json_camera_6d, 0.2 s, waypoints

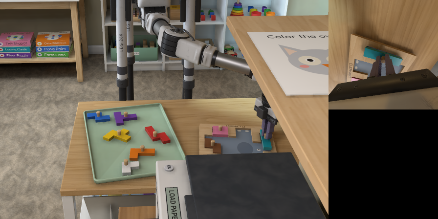R 354 85 1569, -1 87 50, 47 44 -76, 12. Base. Camera 903, 1 -87 -50
{"arm": {"position": [0.354, 0.085, 1.569], "rotation": [0.883, -0.227, 0.411, 0.469, 0.444, -0.764], "gripper": 0.012}, "base": [0.000, 0.000, 0.000]}

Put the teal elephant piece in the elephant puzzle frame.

{"arm": {"position": [0.354, 0.087, 1.571], "rotation": [0.883, -0.226, 0.411, 0.469, 0.444, -0.764], "gripper": 0.000}, "base": [0.000, 0.000, 0.000]}
